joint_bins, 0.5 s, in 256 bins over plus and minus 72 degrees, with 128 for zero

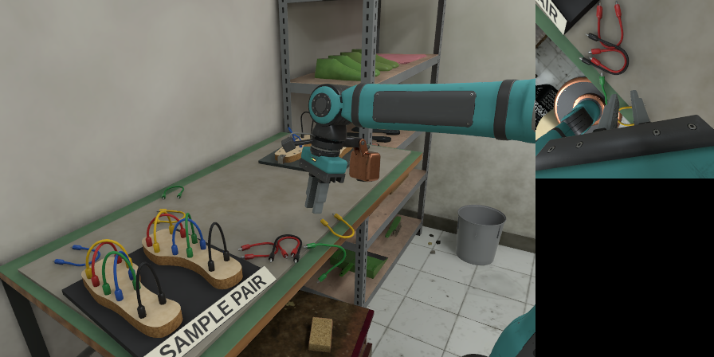R joints 9 -23 118 13 80 108, 444 -11 82, 12 20 -97, 88 -48 1, 22. Camera 47 670 490, 56 -73 -39, -81 -58 -6

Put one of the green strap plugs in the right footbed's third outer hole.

120 120 136 131 117 150 50
